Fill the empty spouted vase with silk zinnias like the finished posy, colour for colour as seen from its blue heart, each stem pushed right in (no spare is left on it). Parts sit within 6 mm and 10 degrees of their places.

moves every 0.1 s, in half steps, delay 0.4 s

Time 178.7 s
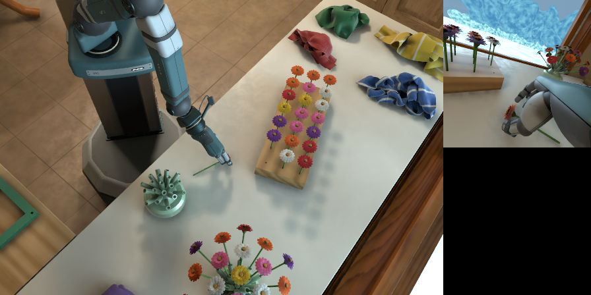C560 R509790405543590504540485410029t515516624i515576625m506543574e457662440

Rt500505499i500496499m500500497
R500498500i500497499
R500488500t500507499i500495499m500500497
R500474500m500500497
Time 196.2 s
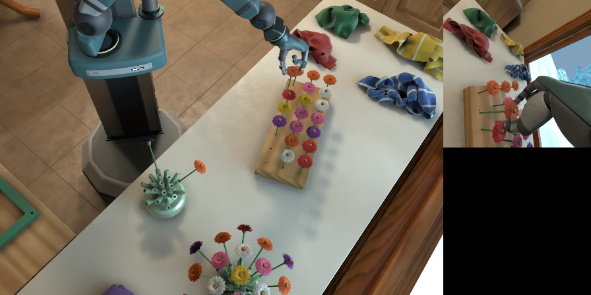C560 R559745460505597474599499517025t515518624i515572625m507544567e454644476

R400500440532566506500
R400502440531566505500
R399502442529568504500
R401502443527568504500
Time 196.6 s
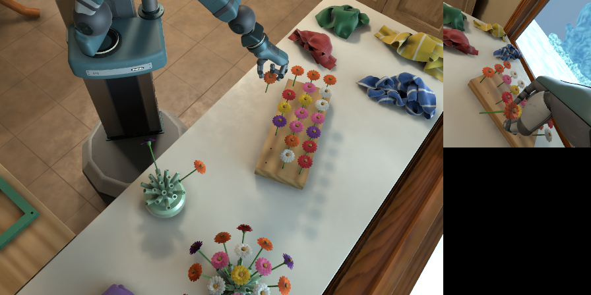C560 R538744449495600501596505473024t515518624i515572625m507544567e442638473

R401502443525568503500
R400504445525570503500
R402504446523570502500
R404504447522570501500
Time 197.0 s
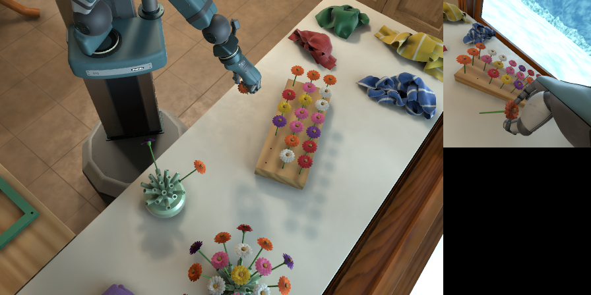C560 R518744439499597525572518433024t515519624i515572625m507544567e430634473

R405504449522570501500
R404504451520572500500
R404504451520572500500
R405502454518572499500
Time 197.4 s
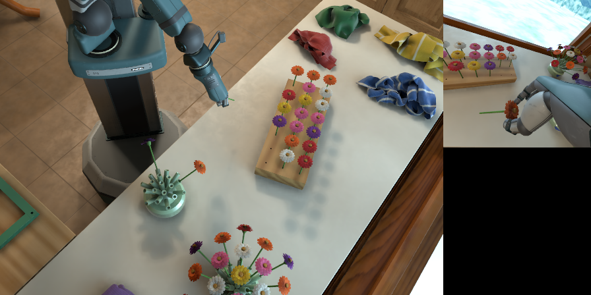C560 R498744430515591539532533411024t515519624i515572625m507544567e421631474

R406502455518572499500
R406504456516572499500
R406504455516572499500
R407502457516572499500
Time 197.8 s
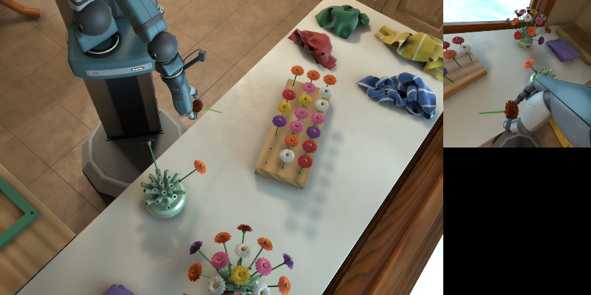C560 R480744421537584539485547413024t515519624i515571625m507544567e415630476

R408502460513572500500
R408502460513572500500
R409502458513572500500
R413502460513570500500
